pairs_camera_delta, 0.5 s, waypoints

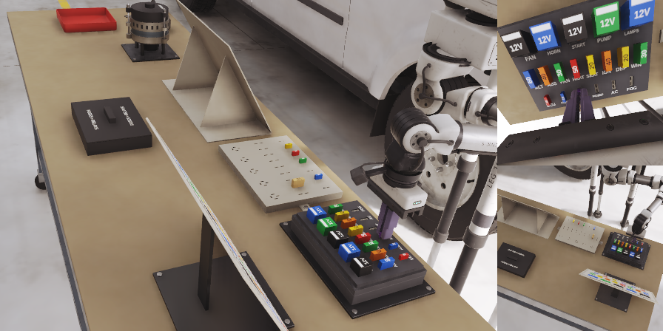R 268 128 1058, -9 84 53, -41 -51 75, 4. Base. Camera 687, 9 -85 -52

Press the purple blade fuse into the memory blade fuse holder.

position x=-1 y=+9 z=+5 rotation rx=-0.4 ry=+0.3 rz=-0.2 grip=-4 | base forward=+0 left=+0 turn_left=+0.0
